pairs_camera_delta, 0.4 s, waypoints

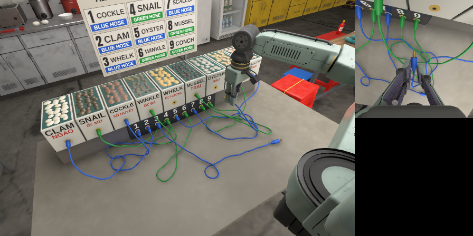R 224 -79 774, 2 72 69, 78 -45 44, 14. Base. Camera 608, -6 -74 -67

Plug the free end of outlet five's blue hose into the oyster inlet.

position x=-14 y=-35 z=+49 rotation rx=+1.4 ry=+7.3 rz=+6.5 grip=-14 | base forward=+0 left=+0 turn_left=+0.0
